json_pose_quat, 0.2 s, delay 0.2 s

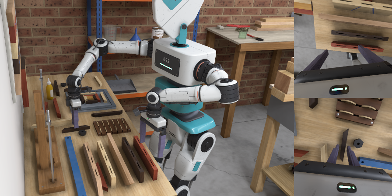R 544 -271 40, 0 0 -100, 20 98 0, 34. L 400 250 138, 0 0 -100, 0 -100 0, 128. Base. Camera 1167 1235 957, -54 -73 -42, -82 57 6
{"right": {"position": [0.544, -0.271, 0.040], "rotation": [0.001, -0.100, -0.995, -0.001], "gripper": 0.034}, "left": {"position": [0.400, 0.250, 0.138], "rotation": [0.000, 1.000, 0.001, 0.000], "gripper": 0.128}, "base": [0.000, 0.000, 0.000]}

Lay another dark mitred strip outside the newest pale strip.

{"right": {"position": [0.544, -0.270, 0.024], "rotation": [0.001, -0.100, -0.995, 0.001], "gripper": 0.000}}
